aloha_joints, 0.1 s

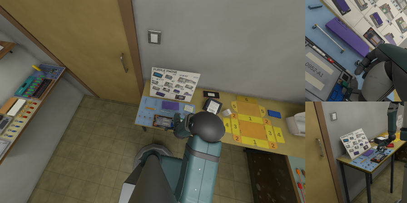R joints -86 63 118 -43 -1, 80 474 28, 2 7 -100, 5 100 7, 4, tips 18 33 107, 18 61 108, 6 43 73. Torso joints 802. Base. Head 100 66. Camera -71 232 908, -7 40 -91, 98 18 0
[-1.500, 1.101, 2.068, -0.742, -0.026, 0.05, 0.018, 0.033, 0.107, 0.018, 0.061, 0.108, 0.006, 0.043, 0.073, 0.802, 0.000, 0.000, 0.000, 1.752, 1.151]

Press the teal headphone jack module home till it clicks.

[-1.516, 1.113, 2.065, -0.755, -0.001, 0.05, 0.018, 0.032, 0.107, 0.018, 0.061, 0.107, 0.006, 0.043, 0.075, 0.802, 0.000, 0.000, 0.000, 1.749, 1.150]
